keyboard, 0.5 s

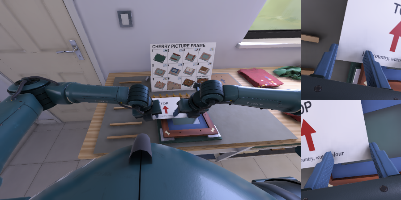R 155 414 280, -17 95 25, 99 16 6, 59. L 5 416 270, 19 94 27, 97 -22 8, 43. Base. Head -4 48. Camera 1322, 0 74 67, 100 0 0

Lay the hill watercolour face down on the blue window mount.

R> d86 s34 k2 x1 L> d86 s33 k2 x1
